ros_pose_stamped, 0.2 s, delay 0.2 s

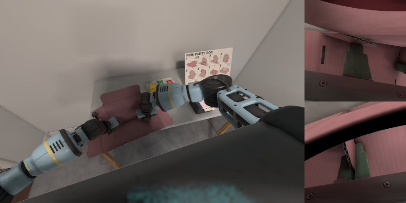R 494 -100 796, 9 1 -100, 4 -100 0, 2. L 508 77 822, 51 -38 -78, 3 -89 45, 0. Base. Head -17 49. Camera 116 -23 1416, 63 -20 -75, -30 -96 0
right_pose: {position: {x: 0.4939, y: -0.1005, z: 0.7958}, orientation: {x: -0.999, y: -0.018, z: -0.046, w: 0.002}}
right_gripper: {position: 0.0022}
left_pose: {position: {x: 0.5078, y: 0.0774, z: 0.8216}, orientation: {x: 0.939, y: 0.072, z: 0.253, w: 0.219}}
left_gripper: {position: 0.0000}
base: {forward: 0.0000, left: 0.0000, turn_left: 0.000}
head: {pan: -0.300, tilt: 0.851}

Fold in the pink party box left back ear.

right_pose: {position: {x: 0.4908, y: -0.1014, z: 0.7798}, orientation: {x: -0.999, y: -0.020, z: -0.031, w: 0.001}}
right_gripper: {position: 0.0000}
left_pose: {position: {x: 0.4759, y: 0.0977, z: 0.8532}, orientation: {x: 0.940, y: 0.137, z: 0.244, w: 0.193}}
left_gripper: {position: 0.0400}
base: {forward: -0.0001, left: 0.0000, turn_left: 0.000}
head: {pan: -0.298, tilt: 0.850}
